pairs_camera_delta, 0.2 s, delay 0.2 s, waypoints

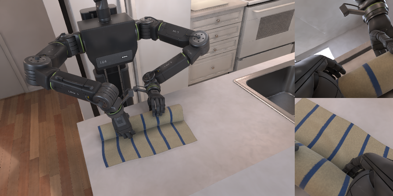R -70 108 872, 14 17 97, 32 92 -21, 56, tips 14 3 105, 17 72 105, 3 71 105, -11 71 102, -23 68 91. L 24 72 904, 0 98 -19, -19 19 96, 64, tips 13 -2 106, 18 -78 106, 3 -78 105, -11 -79 102, -23 -79 90. Base. Camera 643, -8 -79 -60

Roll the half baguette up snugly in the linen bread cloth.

R: position x=+2 y=-1 z=-4 rotation rx=+3.8 ry=-1.3 rz=+0.7 grip=-16 thumb thumb_x=-1 thumb_y=+13 thumb_z=+0 index index_x=+1 index_y=-5 index_z=+0 middle middle_x=+0 middle_y=-4 middle_z=+0 ring ring_x=+0 ring_y=-1 ring_z=+0 little little_x=-1 little_y=+1 little_z=+0 | L: position x=+3 y=+4 z=-1 rotation rx=+3.5 ry=-1.2 rz=+0.8 grip=-27 thumb thumb_x=+0 thumb_y=-11 thumb_z=-2 index index_x=+0 index_y=+14 index_z=+0 middle middle_x=+0 middle_y=+14 middle_z=+0 ring ring_x=+0 ring_y=+14 ring_z=+0 little little_x=+0 little_y=+13 little_z=+1 | base forward=+0 left=+0 turn_left=+0.0
